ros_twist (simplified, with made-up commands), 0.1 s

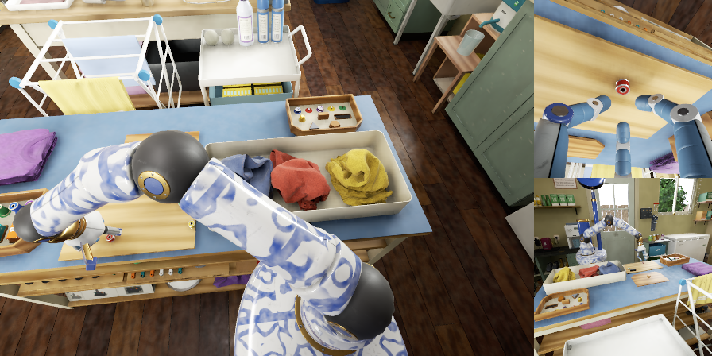R 318 562 57, 31 12 -94, 15 97 18, 34, tips 0 -25 146, 22 13 147, -22 13 147. Base. Camera 9 144 737, 54 -5 -84, -10 -100 0

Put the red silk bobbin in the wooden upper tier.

twist: {linear: {x: -0.010, y: -0.001, z: -0.006}, angular: {x: 0.00, y: 0.00, z: 0.00}}
gripper: {position: 0.034}
thumb: {thumb_x: 0.000, thumb_y: 0.000, thumb_z: 0.000}
index: {index_x: 0.000, index_y: 0.000, index_z: 0.000}
middle: {middle_x: 0.000, middle_y: 0.000, middle_z: 0.000}
cmd_vel: {linear: {x: 0.000, y: 0.000}, angular: {z: 0.00}}
